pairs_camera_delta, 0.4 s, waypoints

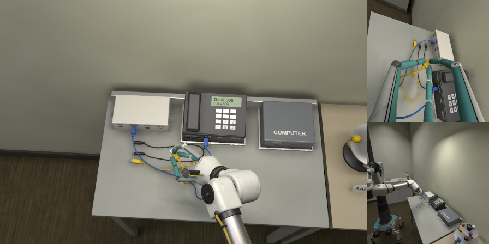R -22 102 1162, -55 -20 81, 54 -82 17, 10, tips 0 -12 200, 8 5 200, -8 9 198. Base. Camera 1248, -1 -40 -92

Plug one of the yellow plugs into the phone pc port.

position x=+124 y=-17 z=+11 rotation rx=-5.0 ry=+5.7 rz=+27.7 grip=-10 thumb thumb_x=+0 thumb_y=+12 thumb_z=-4 index index_x=-9 index_y=-5 index_z=-3 middle middle_x=+11 middle_y=-12 middle_z=-6 | base forward=+0 left=+0 turn_left=+0.0
